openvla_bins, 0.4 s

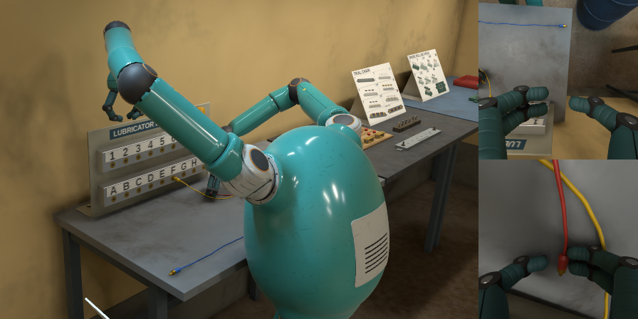R -110 128 2037, -29 90 33, 4 36 -93, 23, tips 0 -21 130, 12 19 130, -12 20 131. L -314 -108 1554, 5 96 27, -66 23 -72, 24, tips 0 22 129, 12 -20 130, -12 -20 130. Base. Camera 861, 5 -93 -36

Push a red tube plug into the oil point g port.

128 128 129 128 130 129 52 128 128 128 128 129 129 128 128 128 128 128 128 128 128 128 48 128 128 128 128 128 128 128 128 128 128 128 128
